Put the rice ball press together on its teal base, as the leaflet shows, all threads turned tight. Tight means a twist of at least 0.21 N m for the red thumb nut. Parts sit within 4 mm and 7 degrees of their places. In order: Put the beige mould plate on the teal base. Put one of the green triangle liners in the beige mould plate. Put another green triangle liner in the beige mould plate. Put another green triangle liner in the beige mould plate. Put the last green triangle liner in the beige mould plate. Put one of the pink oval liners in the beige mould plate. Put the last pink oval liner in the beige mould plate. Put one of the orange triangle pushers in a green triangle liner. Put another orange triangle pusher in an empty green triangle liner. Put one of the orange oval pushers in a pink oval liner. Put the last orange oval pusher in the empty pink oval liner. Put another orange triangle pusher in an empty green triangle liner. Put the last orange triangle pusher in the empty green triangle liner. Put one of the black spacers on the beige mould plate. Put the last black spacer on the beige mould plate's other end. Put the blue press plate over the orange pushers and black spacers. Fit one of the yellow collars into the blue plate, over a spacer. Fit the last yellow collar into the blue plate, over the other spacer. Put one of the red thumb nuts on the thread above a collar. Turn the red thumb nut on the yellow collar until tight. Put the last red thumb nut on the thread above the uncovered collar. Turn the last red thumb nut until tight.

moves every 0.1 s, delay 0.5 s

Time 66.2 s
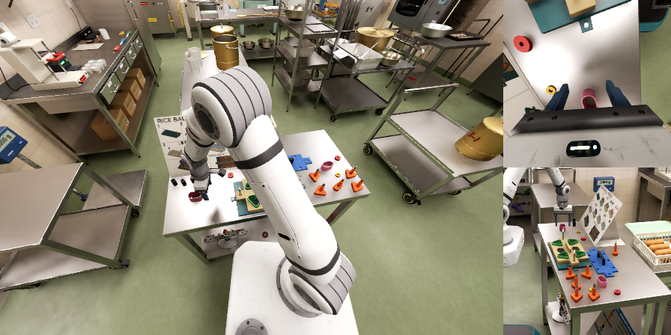C551 R447669353501600500506500400071e491538313

hold
R500500500
hold
R500504500500500500478
R500512500
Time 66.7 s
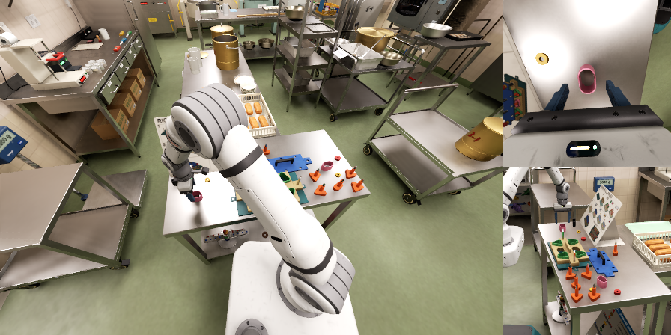C551 R435670352501600500516500401071e485543313

R501517500
R500518501
R500512500
R500506500
R500501500500500501500
hold
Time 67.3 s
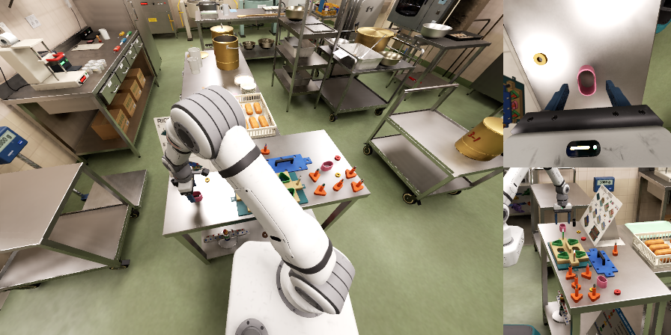C551 R435674352501600500516500401062e483545314

hold
R500499500500500500485
hold
hold
hold
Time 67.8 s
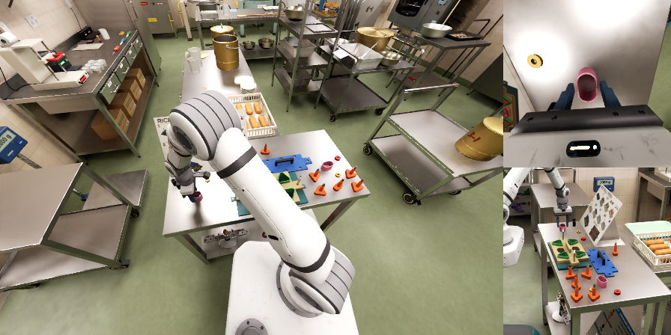C551 R435677352500600500516500401049e482547316

hold
hold
hold
R501496499
R503490499
